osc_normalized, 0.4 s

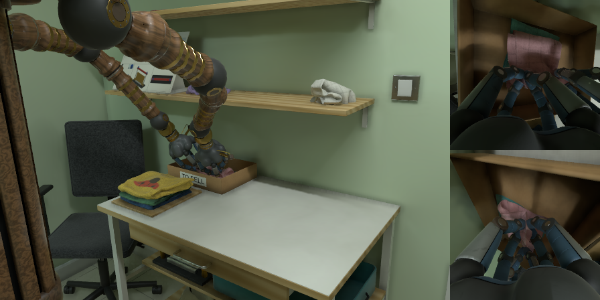R 887 154 55, 53 18 -83, -66 70 -27, 4, tips 0 -11 178, 13 2 179, 3 12 177, -10 -2 177. L 887 258 61, 50 -29 -82, 61 -55 57, 0, tips 0 4 178, 12 -1 176, -1 -14 178, -13 1 176. Base. Camera -358 -878 617, 76 59 -28, 61 -79 -4

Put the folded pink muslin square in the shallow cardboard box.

[0.000, 0.000, 0.000, 0.000, 0.000, 0.000, 0.96, 0.000, -0.167, 0.095, 0.222, 0.004, 0.148, -0.004, 0.202, 0.136, -0.226, 0.001, 0.149, 0.000, 0.000, 0.000, 0.000, 0.000, 0.000, 0.97, 0.000, 0.203, 0.103, 0.195, -0.001, 0.135, 0.003, -0.205, 0.140, -0.195, 0.001, 0.135, 0.000, 0.000, 0.000]
